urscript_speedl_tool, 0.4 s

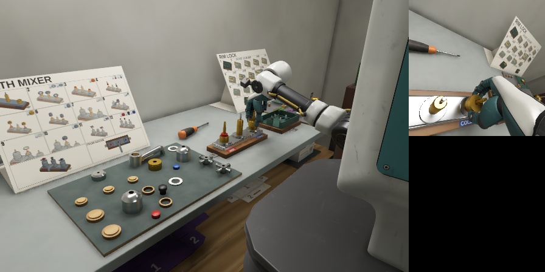R 195 364 998, 0 100 0, -25 0 97, 33, tips 15 24 124, 24 71 125, 6 71 125, -10 40 60, -21 40 54. Base. Camera 434, 1 39 92, 100 -2 0

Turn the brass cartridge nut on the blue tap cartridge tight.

speedl(in_tool([-0.001, 0.000, -0.001, 0.00, 0.02, 2.04]), a=5)
rq_move(208)
set_thumb([0.000, 0.000, 0.000])
set_index([0.000, 0.000, 0.000])
set_middle([0.000, 0.000, 0.000])
set_ring([-0.001, 0.003, -0.006])
set_little([-0.001, -0.001, -0.003])
set_base([0.000, 0.000, 0.000])
